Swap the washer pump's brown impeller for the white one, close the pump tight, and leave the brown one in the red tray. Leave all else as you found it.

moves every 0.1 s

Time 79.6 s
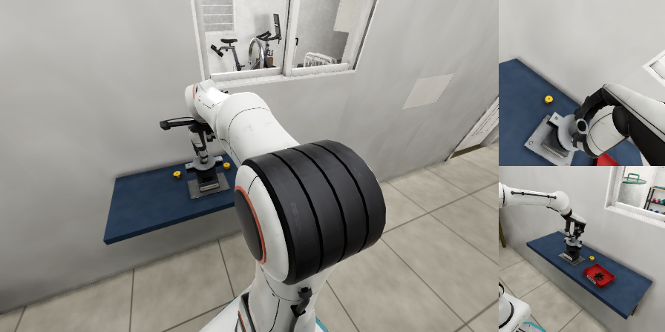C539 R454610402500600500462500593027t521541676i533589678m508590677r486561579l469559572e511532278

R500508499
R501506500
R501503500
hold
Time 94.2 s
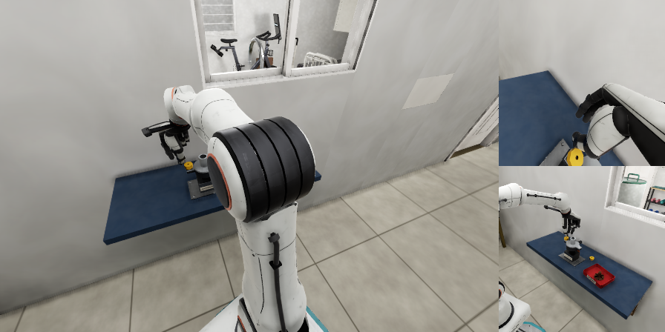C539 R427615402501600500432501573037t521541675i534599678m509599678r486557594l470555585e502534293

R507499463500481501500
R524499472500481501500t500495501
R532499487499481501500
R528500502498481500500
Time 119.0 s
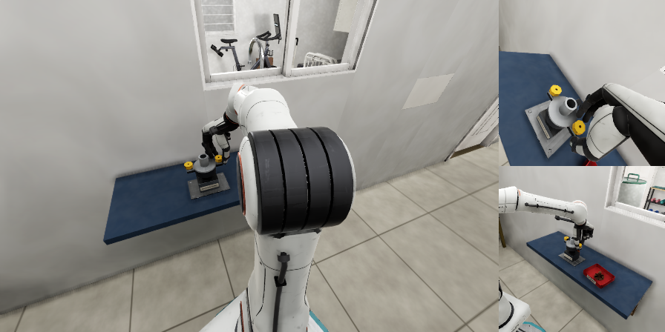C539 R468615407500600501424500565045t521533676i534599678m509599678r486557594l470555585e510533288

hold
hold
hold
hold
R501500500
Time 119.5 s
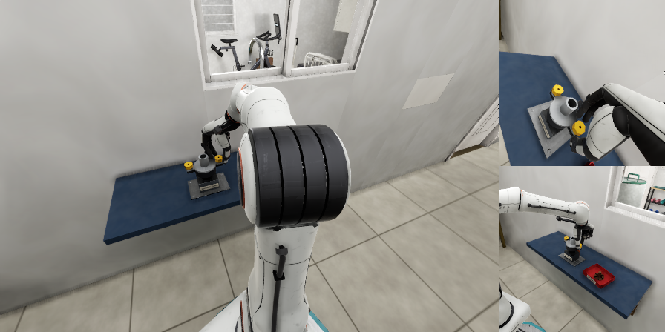C539 R468615407500600501422499562045t521533676i534599678m509599678r486557594l470555585e510533289

hold
R501500499
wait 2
Rm500499500
Rt500506500i500494500m500494500
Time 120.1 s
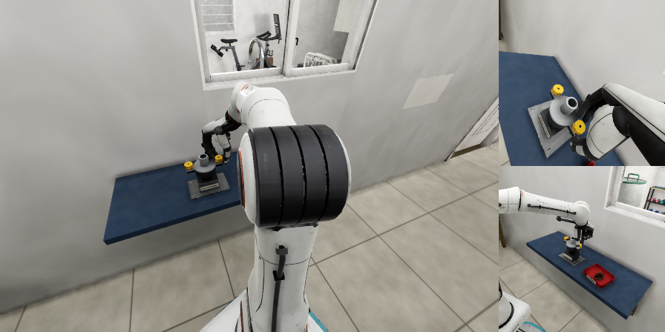C539 R468615407499600501422499562044t521533676i534599678m509599678r486557594l470555585e510533289

Rt500511500i500489500m500488500
Rt500511500i500488500m500488500
Rt500510500i500488500m500488500
Rt500499500i500499500m500498499
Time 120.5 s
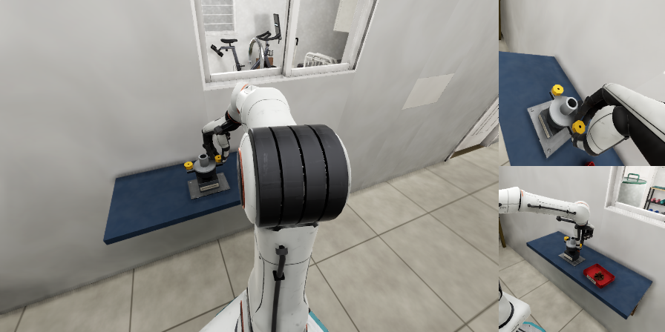C539 R468615407499600501422499562025t521542677i534589679m509589679r486557594l470555585e510533289

Rt502514496i498494497m499493496r500501497l500500498
Rt503528490i497487495m499487493r500500496l501500496
Rt504536485i497482493m499482491r500500496
R500499500500506500500t505535487r500500496l501501496
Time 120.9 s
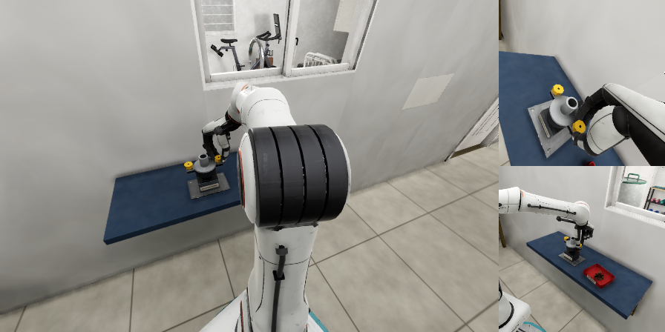C539 R468615407499600501422499562022t521545676i534589678m509588678r486557590l470556581e510533289

R500499500500517500500t505536486i497480493m499480491r500500496l501501496
R500498499500523500500i497481494m499481492r500501496
R501498499500524500500r500501496l500501497
R501499499500524499500t508536486r500501496l500501497
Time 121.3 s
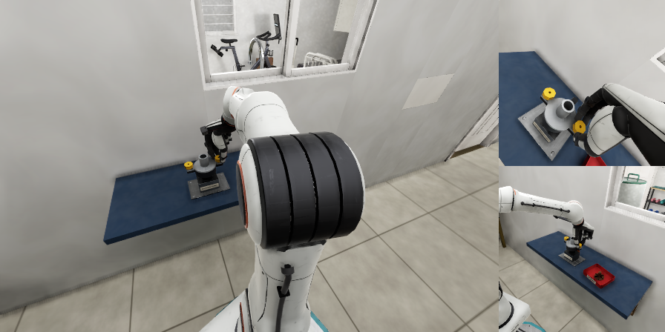C539 R468616407499600499444500583022t517545676i534587678m510589678r486557585l470557577e510532283

R501499500501524499500
R501498500501524499500t510536486m498479491r499501497l500501497
R501498499501524499500
R501498500500524500500t512537486r500502498l500501498
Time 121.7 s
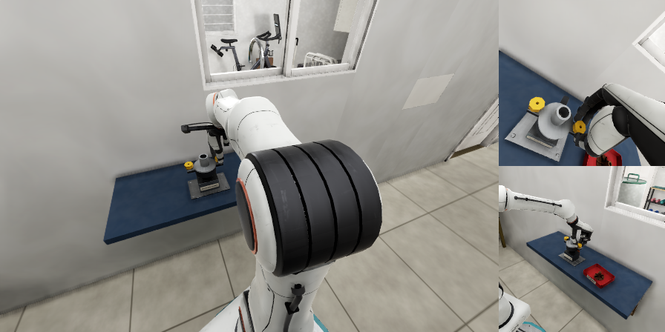C539 R467616407500600500476500597022t516545676i534586678m510589678r486558581l469558573e511532279

R502498500500525500500
R502498500500526499500t514537486i497484494r500502499l500501499
R502498500500527499500
R503498500500528500500
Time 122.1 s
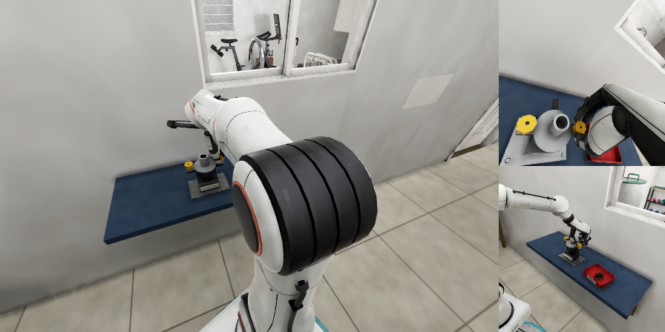C539 R467616407499600500514500599021t514545676i535585677m510590679r486560580l469560572e510532280

R503498500500527500500t517537486m498477490r499501499
R503497499500519499500
R503497499499509499500t519537486i496487495
Rt520538486m497476489
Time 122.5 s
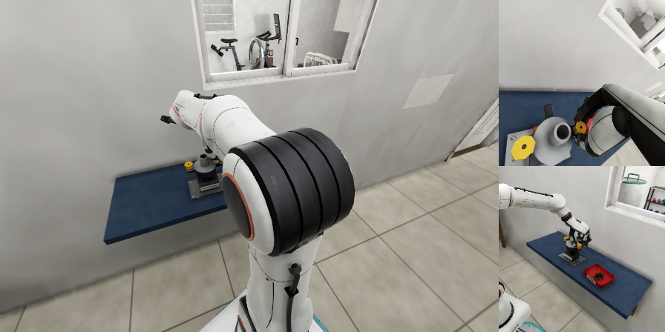C539 R467616407500600501538499592021t513545675i534583677m511590679r485561579l469560572e508532284

hold
Rt518534488i497488495m497478490
Rt509516496i499495498m499490496
Rt500499500i500501500m501500500
Rm500501500
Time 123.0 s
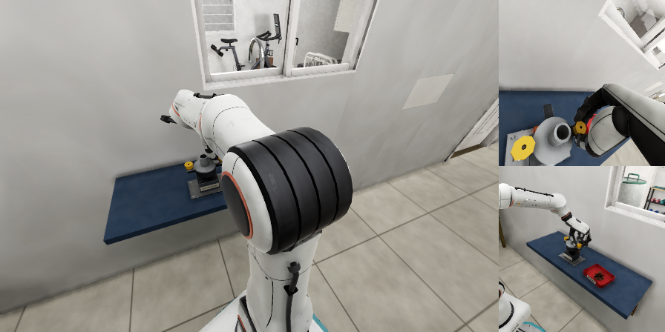C539 R467616407500600501538499592023t512544676i535585677m511591679r485561579l469560572e508532284

Rt501499500i500501500m500501500
Rt501499500i500501500m500502500
Rt500497500i499503500m500503500
Rt504492500i500511500m499507499r500498506l501497504
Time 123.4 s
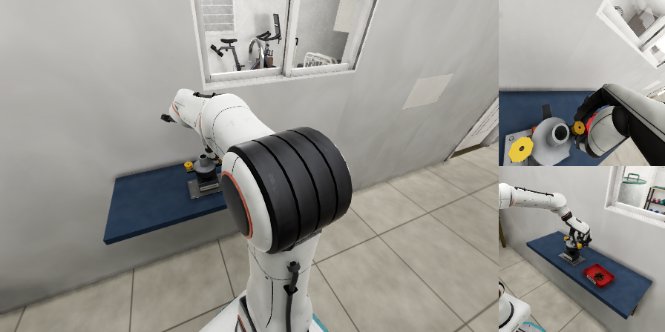C539 R468615407500600501540500592029t513541676i535588678m511594679r485561579l469560572e507532284

R501495499t506492500i500514500m499506499r500498505l500498504
R501489499t506495500i499511500m499504499r500498509l501497508
R501479498500498500500t504499500i499503500l501499504
R501469496500495500500m499500500r500500505
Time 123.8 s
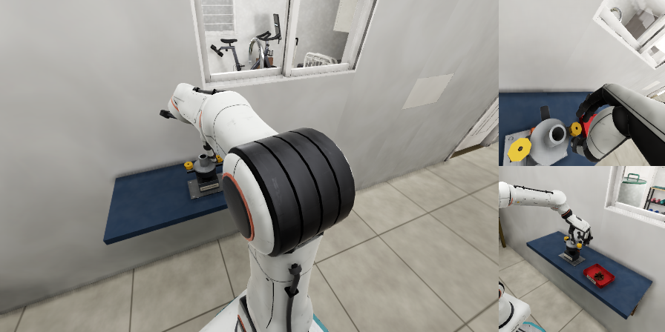C539 R468610407500600500539500592045t519533676i534601678m510599678r486558589l469556580e508532283

R503465492500491500500t502500501i500498500r500500503l501500502
R506470487500486500500r500500503
R508477483500483500500l500500502
R509482480500483500500r500499502l500500503
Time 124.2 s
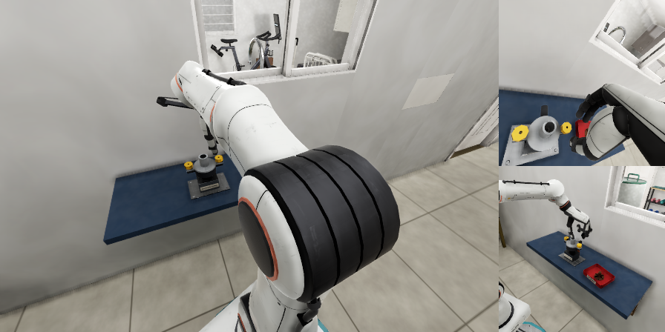C539 R470597402500600501520499598044t521533677i534599678m509599678r486558592l469556582e512532274

R509485479500484500500
R509488477499483500500
R510490476499484500500
R510492475499485500500
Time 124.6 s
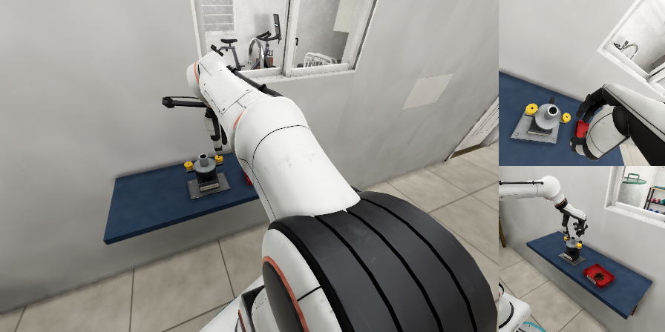C539 R474592392500600501494499600044t521533677i534599678m509599678r486557594l469556584e516534262

R509494477499488500500
R508496481499491500500
R506498488499495500500
hold
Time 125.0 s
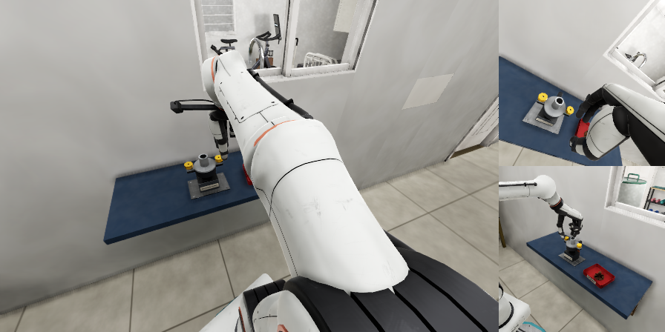C539 R477590384500600501480499598044t521533677i534599678m509599678r486557594l469556584e518536253

hold
hold
R500499500
hold
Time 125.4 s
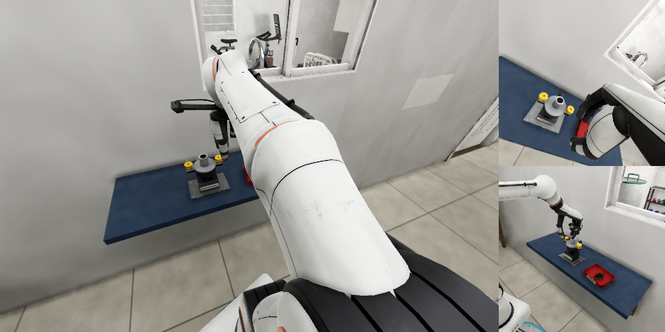C539 R477590384500600500480500598044t521533677i534599678m509599678r486557594l469556584e518536253

hold
hold
hold
hold
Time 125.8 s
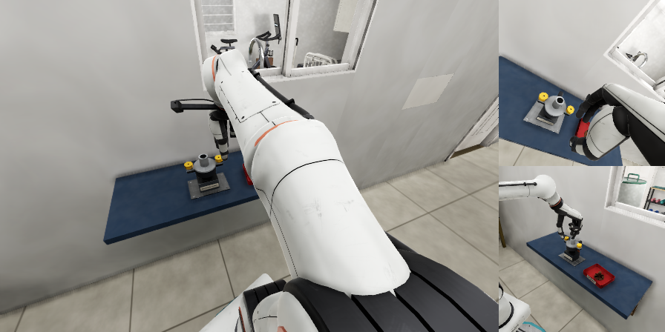C539 R477590384500600500480500598044t521533677i534599678m509599678r486557594l469556584e518536254

hold
hold
hold
hold
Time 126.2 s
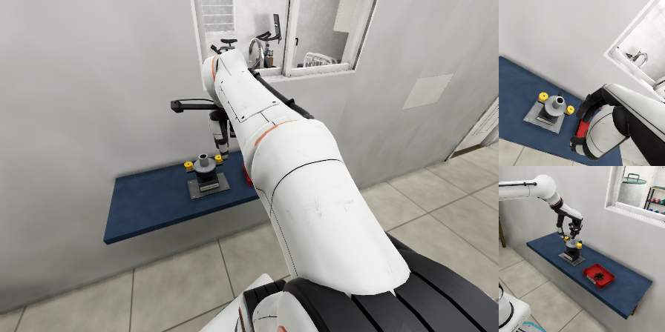C539 R477590384500600500480500598044t521533677i534599678m509599678r486557594l469556584e518536254

done
